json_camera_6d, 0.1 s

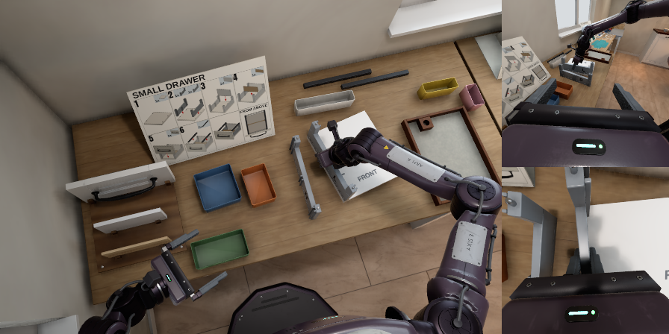R 245 -38 1303, -15 2 99, 90 -40 15, 16. L -102 208 930, 78 -44 44, 58 77 -26, 110. Base. Camera 1261, 1 -33 -94
{"right": {"position": [0.245, -0.038, 1.303], "rotation": [-0.399, -0.916, -0.044, 0.904, -0.401, 0.148], "gripper": 0.016}, "left": {"position": [-0.102, 0.208, 0.930], "rotation": [0.227, -0.462, -0.857, 0.581, 0.771, -0.262], "gripper": 0.110}, "base": [0.000, 0.000, 0.000]}

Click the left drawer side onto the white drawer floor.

{"right": {"position": [0.245, -0.034, 1.311], "rotation": [-0.399, -0.916, -0.045, 0.904, -0.401, 0.149], "gripper": 0.000}, "left": {"position": [-0.102, 0.207, 0.931], "rotation": [0.227, -0.463, -0.857, 0.581, 0.771, -0.263], "gripper": 0.110}, "base": [0.000, 0.000, 0.000]}
